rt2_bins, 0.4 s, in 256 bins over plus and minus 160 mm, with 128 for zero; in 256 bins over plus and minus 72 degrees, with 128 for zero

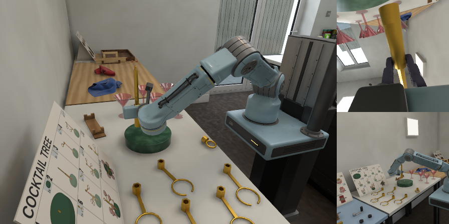R 641 -30 160, 0 -98 -21, 100 0 1, 25. Camera 797 760 524, -30 -85 -43, -95 31 3

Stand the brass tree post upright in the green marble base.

0 126 128 126 127 129 127 253
